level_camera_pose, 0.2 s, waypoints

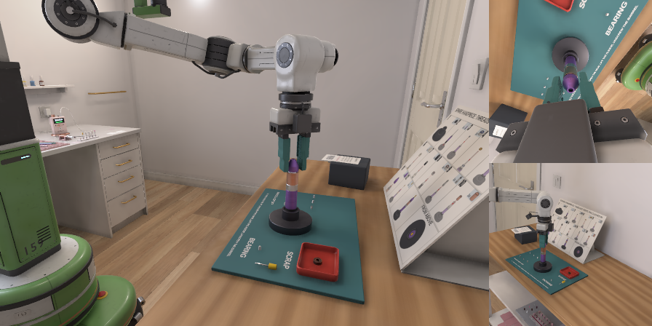R 105 185 588, 1 100 0, -97 0 -26, 31. Base. Camera 340, 0 29 96, 100 0 0
R526546397501600500403500474031 B500500500

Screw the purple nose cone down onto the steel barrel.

R526546397500600500427500431031
